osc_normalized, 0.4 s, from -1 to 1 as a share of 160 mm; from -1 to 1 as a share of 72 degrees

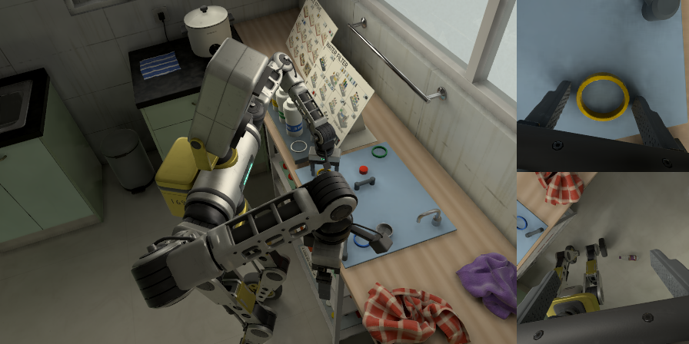R 368 -269 479, 0 0 -100, 0 -100 0, 110. L 263 360 21, 0 0 -100, -100 -2 0, 76. Base. Camera 412 -639 1158, -26 63 -74, 96 26 -12

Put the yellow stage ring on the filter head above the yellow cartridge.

[0.000, 0.000, 0.000, 0.000, 0.000, 0.000, -1.00, -0.002, 0.001, 0.000, 0.000, 0.000, 0.000, 0.04, 0.000, 0.000, 0.000]
